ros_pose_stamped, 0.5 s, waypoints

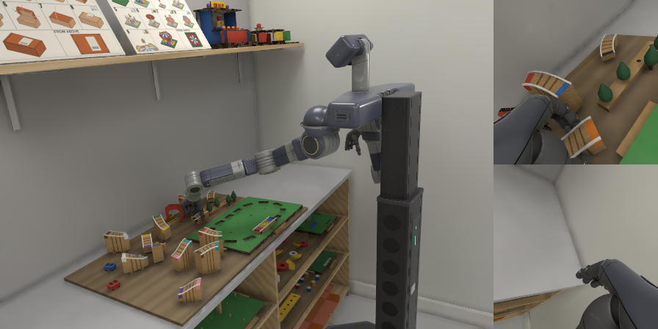R 300 -522 172, 0 0 -100, 83 -56 0, 96, tips 15 -12 123, 21 106 124, 4 106 125, -13 107 122, -28 104 102. L 635 284 47, -7 -21 -97, -95 31 0, 31, tips 15 -24 124, 23 -70 125, 6 -70 125, -10 -40 59, -21 -40 54. Base. Camera -551 1346 725, 62 -73 -28, -78 -63 -8
right_pose: {position: {x: 0.2997, y: -0.5217, z: 0.1720}, orientation: {x: 0.884, y: 0.467, z: -0.003, w: 0.001}}
right_gripper: {position: 0.0960}
right_thumb: {thumb_x: 0.0150, thumb_y: -0.0120, thumb_z: 0.1231}
right_index: {index_x: 0.0211, index_y: 0.1057, index_z: 0.1242}
right_middle: {middle_x: 0.0040, middle_y: 0.1063, middle_z: 0.1253}
right_ring: {ring_x: -0.0125, ring_y: 0.1067, ring_z: 0.1216}
right_little: {little_x: -0.0281, little_y: 0.1044, little_z: 0.1022}
left_pose: {position: {x: 0.6354, y: 0.2843, z: 0.0467}, orientation: {x: 0.585, y: -0.803, z: 0.068, w: 0.090}}
left_gripper: {position: 0.0308}
left_thumb: {thumb_x: 0.0148, thumb_y: -0.0239, thumb_z: 0.1238}
left_index: {index_x: 0.0233, index_y: -0.0696, index_z: 0.1253}
left_middle: {middle_x: 0.0063, middle_y: -0.0697, middle_z: 0.1246}
left_ring: {ring_x: -0.0095, ring_y: -0.0396, ring_z: 0.0592}
left_little: {little_x: -0.0210, little_y: -0.0395, little_z: 0.0536}
base: {forward: 0.0000, left: 0.0000, turn_left: 0.000}

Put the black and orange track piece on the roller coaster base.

right_pose: {position: {x: 0.2995, y: -0.5218, z: 0.1721}, orientation: {x: 0.884, y: 0.467, z: -0.002, w: 0.001}}
left_pose: {position: {x: 0.6355, y: 0.2839, z: 0.0664}, orientation: {x: 0.585, y: -0.803, z: 0.068, w: 0.090}}
left_gripper: {position: 0.0160}
left_thumb: {thumb_x: 0.0154, thumb_y: -0.0367, thumb_z: 0.1210}
left_index: {index_x: 0.0225, index_y: -0.0630, index_z: 0.1240}
left_middle: {middle_x: 0.0063, middle_y: -0.0637, middle_z: 0.1236}
left_ring: {ring_x: -0.0105, ring_y: -0.0413, ring_z: 0.0565}
left_little: {little_x: -0.0210, little_y: -0.0405, little_z: 0.0521}
